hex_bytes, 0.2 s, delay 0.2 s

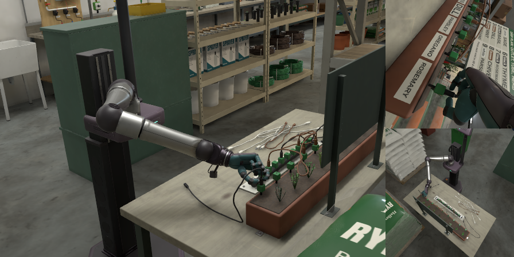R 199 697 1193, 45 32 -83, 88 -3 47, 8, tips 15 31 106, 18 63 108, 7 45 63, -10 43 56, -22 42 51. Base. Camera 845, -2 38 93, 100 6 0

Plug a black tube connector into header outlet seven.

8197FA79B800800800E7580C7F78018008008008007FF82A8017F683C7F980980F800800800
